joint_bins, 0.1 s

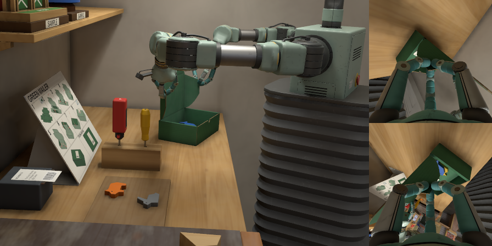R joints 89 48 -89 90 -91 71 14, 581 -175 1054, 17 54 -82, -98 1 -20, 8, tips 0 -13 145, 9 5 144, -11 6 144. L joints 92 44 -93 98 -99 63 23, 576 121 1057, 25 -51 -82, 94 -9 34, 4, tips 0 10 144, 10 -3 143, -8 -5 144. Torso joints 428. Base. Camera -312 1636 1438, 45 -85 -27, -88 -48 5

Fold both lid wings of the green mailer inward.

128 128 128 129 127 127 130 0 128 129 128 127 127 128 129 127 128 128 128 128 129 127 128 131 0 128 129 129 129 127 129 128 128 128 128 128 128 128
